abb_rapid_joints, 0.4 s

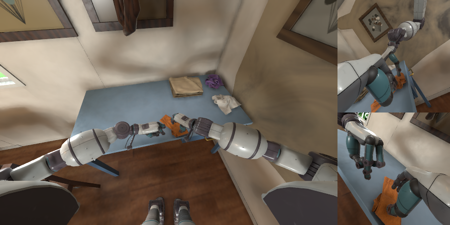R joints 36 50 -66 122 15 -44 42, 511 -58 862, 18 14 -97, 79 57 23, 53, tips 21 20 153, 30 93 155, 5 93 154. L joints 25 54 -55 113 116 -22 -76, 453 40 874, 17 -56 -81, -24 77 -59, 0, tips 30 -54 100, 26 -59 153, 8 -55 93. Torso joints 569. Base. Head 0 52. Camera 102 0 1541, 61 0 -79, 0 -100 0
T_ROB_R: MoveAbsJ [36.1,50.2,-65.6,121.8,15.5,-44.3,42.3], vmax, fine, tool0;
T_ROB_R: g_MoveTo 53.4;
T_ROB_R: Set_thumb [21.3,19.6,153.0];
T_ROB_R: Set_index [30.2,93.4,154.8];
T_ROB_R: Set_middle [5.5,93.4,154.4];
T_ROB_L: MoveAbsJ [25.2,53.5,-55.4,113.3,116.0,-22.0,-76.1], vmax, fine, tool0;
T_ROB_L: g_MoveTo 0.0;
T_ROB_L: Set_thumb [29.8,-53.8,100.0];
T_ROB_L: Set_index [26.3,-59.3,153.5];
T_ROB_L: Set_middle [8.4,-54.6,93.1];
Set_torso [568.6];
Set_base [0.0,0.0,0.0];
Set_head [0.1,52.1];

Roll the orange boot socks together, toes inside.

T_ROB_R: MoveAbsJ [25.4,52.4,-59.6,122.7,-0.8,-33.1,50.1], vmax, fine, tool0;
T_ROB_R: g_MoveTo 57.8;
T_ROB_R: Set_thumb [21.4,18.2,152.9];
T_ROB_R: Set_index [30.2,96.0,154.8];
T_ROB_R: Set_middle [5.5,96.6,154.4];
T_ROB_L: MoveAbsJ [25.0,53.4,-55.4,113.1,116.1,-22.0,-76.2], vmax, fine, tool0;
T_ROB_L: Set_thumb [30.2,-54.9,99.9];
T_ROB_L: Set_index [26.3,-59.7,153.2];
T_ROB_L: Set_middle [8.4,-54.3,93.3];
Set_torso [569.9];
Set_base [0.1,0.0,0.0];
Set_head [0.2,52.1];
